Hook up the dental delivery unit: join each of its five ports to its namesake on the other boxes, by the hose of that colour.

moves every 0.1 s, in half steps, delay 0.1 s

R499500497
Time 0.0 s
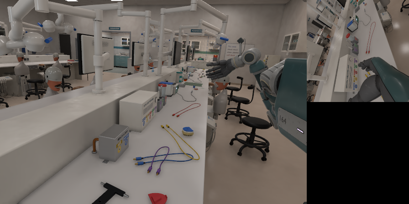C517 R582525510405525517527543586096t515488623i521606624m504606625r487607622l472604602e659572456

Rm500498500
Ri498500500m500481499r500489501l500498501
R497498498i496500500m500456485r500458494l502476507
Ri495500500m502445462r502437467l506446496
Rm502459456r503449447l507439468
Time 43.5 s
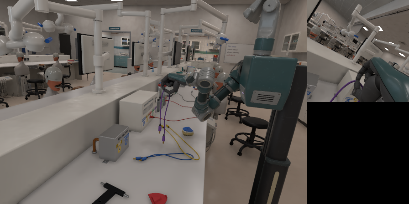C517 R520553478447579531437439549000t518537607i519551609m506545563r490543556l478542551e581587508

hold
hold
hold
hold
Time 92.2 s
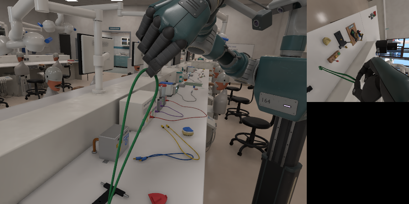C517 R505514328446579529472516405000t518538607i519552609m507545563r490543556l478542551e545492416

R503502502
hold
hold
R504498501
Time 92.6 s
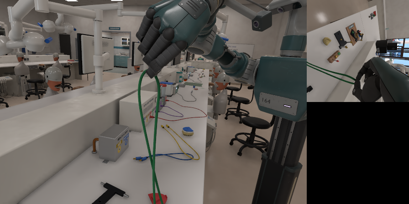C517 R505514328446579529472516405000t518538607i519552609m507545563r490543556l478542551e545492416

hold
hold
hold
hold
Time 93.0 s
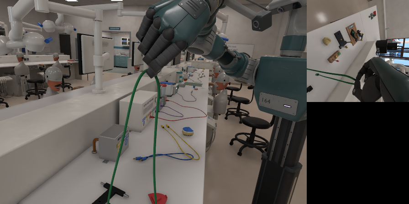C517 R505514328446579529472516405000t518538607i519552609m507545563r490543556l478542551e545492416

hold
hold
hold
hold
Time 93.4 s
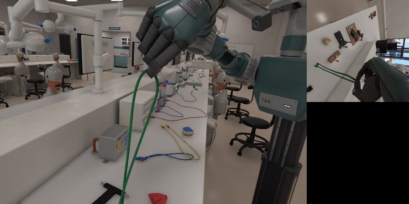C517 R505514328446579529472516405000t518538607i519552609m507545563r490543556l478542551e545492416

hold
hold
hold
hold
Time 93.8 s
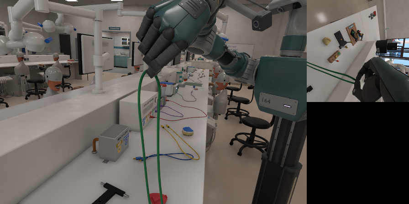C517 R505514328446579529472516405000t518538607i519552609m507545563r490543556l478542551e545492416

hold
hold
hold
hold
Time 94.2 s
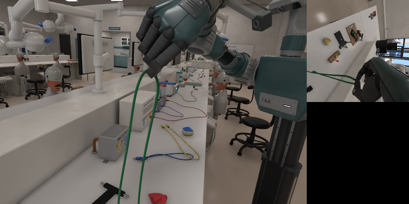C517 R505514328446579529472516405000t518538607i519552609m507545563r490543556l478542551e545492416

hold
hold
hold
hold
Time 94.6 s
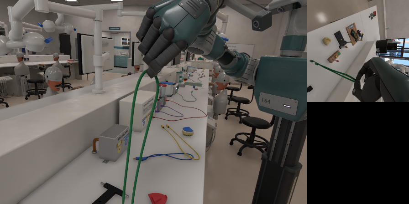C517 R505514328446579529472516405000t518538607i519552609m507545563r490543556l478542551e545492416

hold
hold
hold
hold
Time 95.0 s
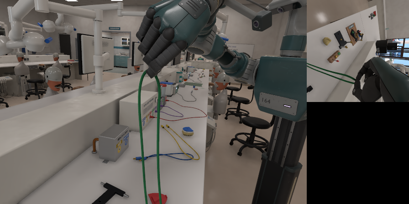C517 R505514328446579529472516405000t518538607i519552609m507545563r490543556l478542551e545492416

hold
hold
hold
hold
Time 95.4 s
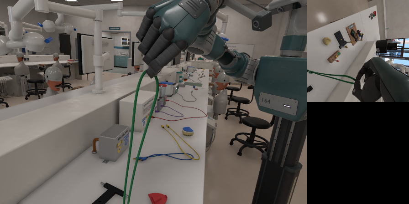C517 R505514328446579529472516405000t518538607i519552609m507545563r490543556l478542551e545492416

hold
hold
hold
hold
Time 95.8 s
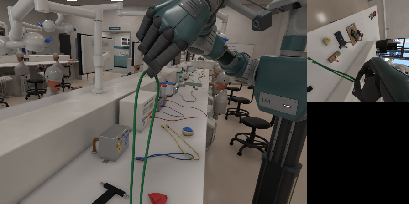C517 R505514328446579529472516405000t518538607i519552609m507545563r490543556l478542551e545492416

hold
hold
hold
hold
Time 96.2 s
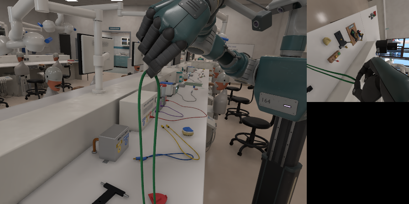C517 R505514328446579529472516405000t518538607i519552609m507545563r490543556l478542551e545492416

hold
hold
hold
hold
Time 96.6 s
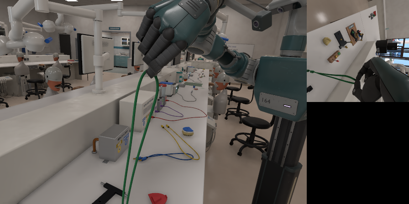C517 R505514328446579529472516405000t518538607i519552609m507545563r490543556l478542551e545492416

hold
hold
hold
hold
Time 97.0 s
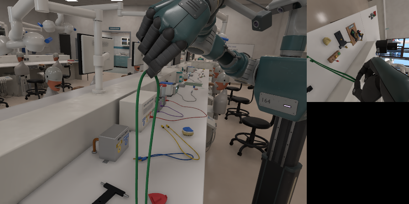C517 R505514328446579529472516405000t518538607i519552609m507545563r490543556l478542551e545492416

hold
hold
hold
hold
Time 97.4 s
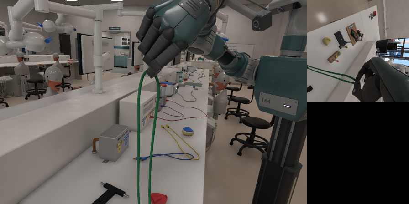C517 R505514328446579529472516405000t518538607i519552609m507545563r490543556l478542551e545492416

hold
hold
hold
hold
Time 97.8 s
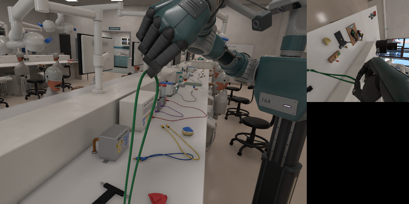C517 R505514328446579529472516405000t518538607i519552609m507545563r490543556l478542551e545492416

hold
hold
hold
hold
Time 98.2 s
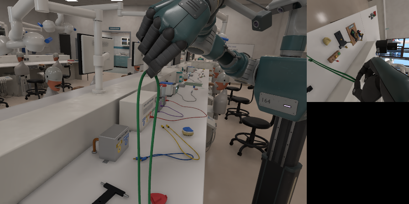C517 R505514328446579529472516405000t518538607i519552609m507545563r490543556l478542551e545492416

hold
R513498513500496500500
R523498530500492500500
R540498559497486501500
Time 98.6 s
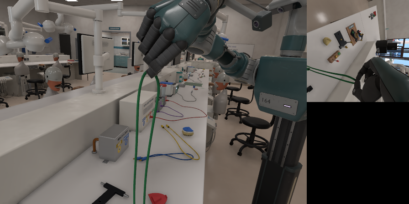C517 R506514329446579528474516405000t518538607i519552609m507545563r490543556l478542551e542492420

R554498581497482501500
R564496595496478502500e454502609
R568496598494476501500e463502610
R570496599496476499500e470508608
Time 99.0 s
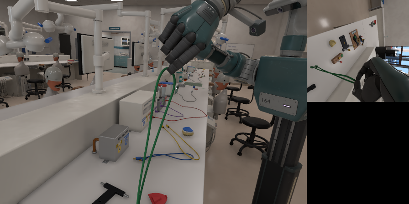C517 R516514345441579518486513402000t518538607i519552609m507545563r490543556l478542551e533492441

R568496598497476498500e476512605
R567498593497476498500
R562498586497478501500
R550498566498482499500
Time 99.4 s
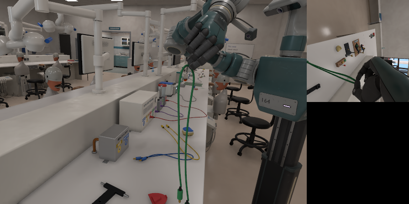C517 R530513365439579505504509400000t518538607i519552609m507545563r490543556l478542551e530495461

R534498543498488499500
R518498517
R508498503
hold
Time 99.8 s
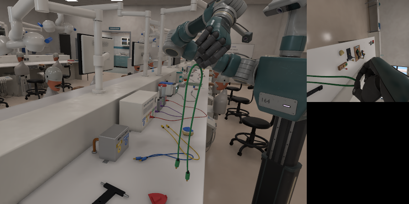C517 R535513372439579499511508401000t518538607i519552609m507545563r490543556l478542551e529496467

hold
R504498501
hold
hold
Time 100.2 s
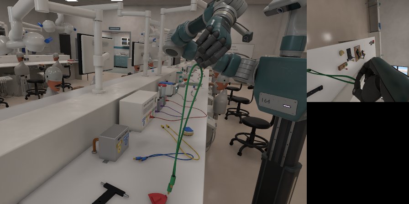C517 R535513372439579500511508401000t518538607i519552609m507545563r490543556l478542551e529496467

R503498499
hold
hold
R506498499 B499498497
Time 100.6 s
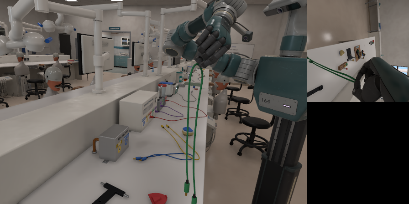C517 R535513372439579500511508401000t518538607i519552609m507545563r490543556l478542551e529496467

B498494488
B495487473
B491480457
B487474444
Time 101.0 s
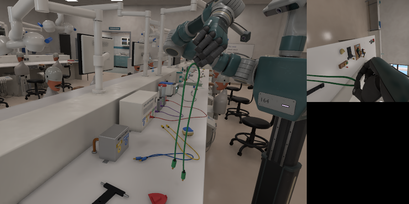C517 R532513380439579503506508401000t518538607i519552609m507545563r490543556l478542551e531496479

B485469434
B484466427
B483464423
B483465423
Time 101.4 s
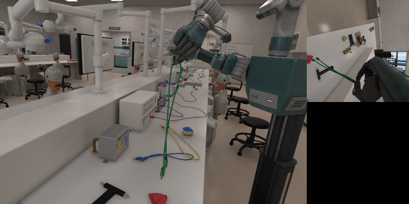C517 R523513423441579516484508402000t518538607i519552609m507545563r490543556l478542551e543496516

B483466426
B485469432
B487473441
B490479453
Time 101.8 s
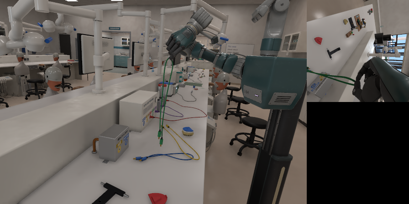C517 R523513458445579526467508406000t518538607i519552609m507545563r490543556l478542551e560496548

B493485468
B497492483
B499496491
B500493486
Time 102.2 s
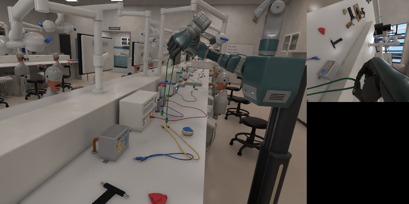C517 R525513473447579530459508409000t518538607i519552609m507545563r490543556l478542551e567496557

B500485471
R506498509500500500500 B500476454
B499469440
B498464431
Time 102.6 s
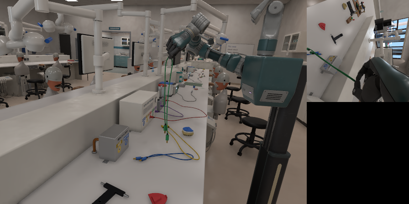C517 R525513490450579536451508413000t518538607i519552609m507545563r490543556l478542551e578496575

R504498501 B497461425
B497460422
B497461423
B498463427
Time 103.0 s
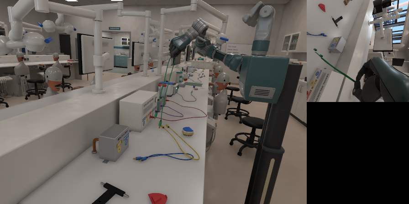C517 R535513533459579545434508425000t518538607i519552609m507545563r490543556l478542551e604496604

B498466434
B498471444
B499478457
B500486472
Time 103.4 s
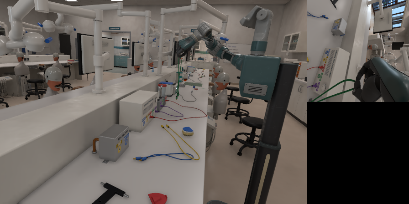C517 R549513566468579552422508438000t518538607i519552609m507545563r490543556l478542551e628496621

B500494487
hold
hold
hold
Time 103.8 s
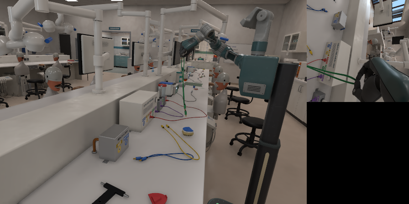C517 R552513571469579553420508441000t518538607i519552609m507545563r490543556l478542551e631496623

hold
hold
hold
hold
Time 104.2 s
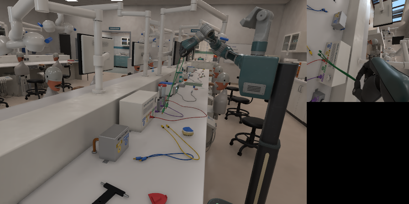C517 R553513571469579553419508441000t518538607i519552609m507545563r490543556l478542551e632496623

hold
hold
R502498497
R506500495500498500500
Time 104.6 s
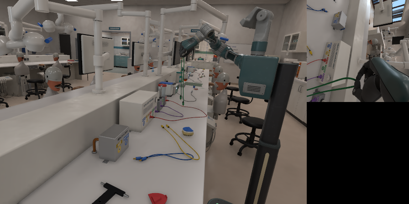C517 R552513571469579553419508441000t518538607i519552609m507545563r490543556l478542551e632496623

R513508485499492502500
R525518471498484503500
R545530453497472505500
R561540440497464505500
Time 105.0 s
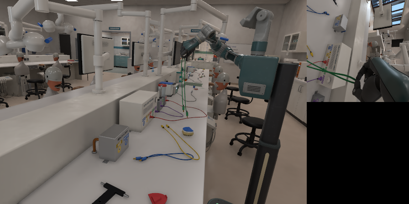C517 R556515568464579550424506435000t518538607i519552609m507545563r490543556l478542551e634499625

R567550437494460505500
R563556451492464502500
R551562486491476496500
R539566522490490490500
